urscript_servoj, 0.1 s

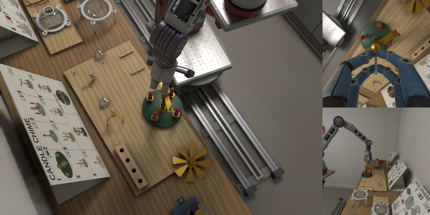R joints 61 30 99 0 51 -19, 509 -493 207, 0 0 -100, 74 -67 0, 4, tips 18 -10 147, 18 10 146, -18 5 145, -18 -5 145. Torso joints 496. Base. Camera 928 -747 1143, -34 22 -92, 39 92 7
servoj([1.0630, 0.5229, 1.7277, -0.0015, 0.8893, -0.3298])
rq_move(247)
set_thumb([0.018, -0.010, 0.147])
set_index([0.018, 0.010, 0.146])
set_middle([-0.018, 0.005, 0.145])
set_ring([-0.018, -0.005, 0.145])
set_torso([0.496])
set_base([0.000, 0.000, 0.0000])

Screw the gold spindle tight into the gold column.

servoj([1.0641, 0.5063, 1.7570, 0.0039, 0.8739, 0.1271])
rq_move(255)
set_thumb([0.019, 0.008, 0.138])
set_index([0.018, -0.013, 0.135])
set_middle([-0.018, -0.015, 0.134])
set_ring([-0.018, 0.015, 0.134])
set_base([0.000, 0.000, 0.0001])
